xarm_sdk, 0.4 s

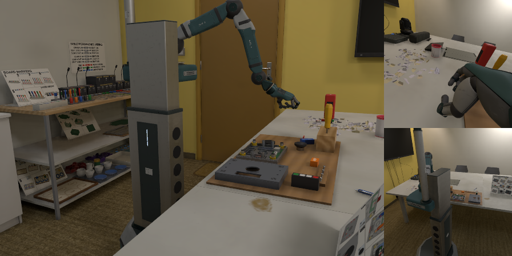R 364 -516 131, 49 -8 -87, -8 -100 5, 16, tips 17 25 107, 17 69 108, 6 43 74. Base. Camera -1263 -1051 416, 79 56 -22, 58 -82 -1
arm.set_servo_cartesian([364.2, -516.1, 130.6, 176.9, -29.6, -3.0])
arm.set_gripper_position(144)
arm.move_thumb(16.8, 24.8, 106.6)
arm.move_index(17.4, 68.8, 107.7)
arm.move_middle(6.3, 43.3, 74.1)
base.move(0.0, 0.0, 0.0)

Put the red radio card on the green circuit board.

arm.set_servo_cartesian([364.5, -516.0, 130.5, 176.8, -29.6, -3.0])
arm.set_gripper_position(145)
arm.move_thumb(16.8, 24.7, 106.6)
arm.move_index(17.4, 68.9, 107.6)
arm.move_middle(6.3, 43.5, 73.7)
base.move(-88.7, 0.1, -0.1)
